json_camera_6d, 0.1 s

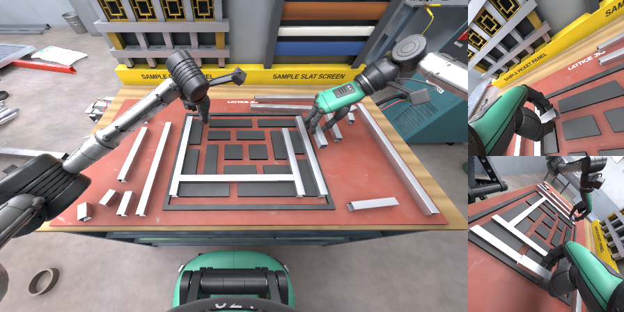R 255 -83 474, 0 56 83, -100 3 -1, 16, tips 14 31 124, 23 61 125, 6 62 125, -10 42 56, -22 41 51. L -95 -125 502, 0 55 84, 26 81 -53, 15, tips 15 -31 124, 24 -62 125, 7 -62 125, -10 -42 56, -22 -41 51. Base. Head 0 41. Camera 426, 0 -55 -83
{"right": {"position": [0.255, -0.083, 0.474], "rotation": [0.031, 0.830, -0.558, -1.000, 0.027, -0.015], "gripper": 0.016, "thumb": [0.014, 0.031, 0.124], "index": [0.023, 0.061, 0.125], "middle": [0.006, 0.062, 0.125], "ring": [-0.010, 0.042, 0.056], "little": [-0.022, 0.041, 0.051]}, "left": {"position": [-0.095, -0.125, 0.502], "rotation": [0.965, -0.219, 0.143, 0.262, 0.808, -0.528], "gripper": 0.015, "thumb": [0.015, -0.031, 0.124], "index": [0.024, -0.062, 0.125], "middle": [0.007, -0.062, 0.125], "ring": [-0.010, -0.042, 0.056], "little": [-0.022, -0.041, 0.051]}, "base": [0.000, 0.000, 0.000], "head": [-0.001, 0.718]}

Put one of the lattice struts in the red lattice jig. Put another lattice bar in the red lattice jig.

{"right": {"position": [0.196, -0.078, 0.471], "rotation": [0.022, 0.830, -0.558, -1.000, 0.020, -0.010], "gripper": 0.001, "thumb": [0.016, 0.043, 0.121], "index": [0.023, 0.054, 0.123], "middle": [0.006, 0.058, 0.123], "ring": [-0.010, 0.044, 0.055], "little": [-0.021, 0.041, 0.051]}, "left": {"position": [-0.116, -0.089, 0.483], "rotation": [0.995, -0.083, 0.054, 0.099, 0.828, -0.552], "gripper": 0.001, "thumb": [0.016, -0.044, 0.120], "index": [0.023, -0.056, 0.123], "middle": [0.006, -0.056, 0.123], "ring": [-0.010, -0.041, 0.056], "little": [-0.021, -0.040, 0.052]}, "base": [0.000, 0.000, 0.000], "head": [0.000, 0.717]}
